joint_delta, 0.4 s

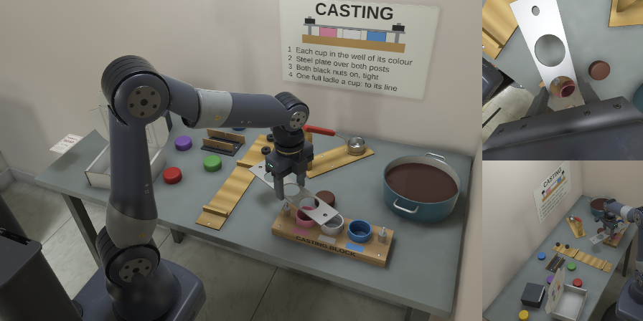R joints 37 22 91 1 67 -99, 386 -244 104, 1 1 -100, 88 -47 0, 57. Torso joints 402. Base. Camera -336 -528 824, 68 39 -62, 42 -90 -10

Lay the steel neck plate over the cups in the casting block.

R600568402496531179483 B500500500
